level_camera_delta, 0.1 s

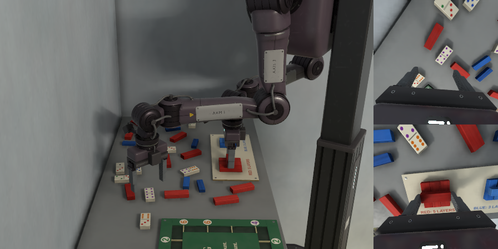R 149 776 1439, -1 100 0, 3 0 100, 74. L -110 737 1222, 0 100 0, 78 0 63, 90. Base. Camera 813, 0 41 91, 100 0 0

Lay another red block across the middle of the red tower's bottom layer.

R500501501500500500516 L500500500 B500500500
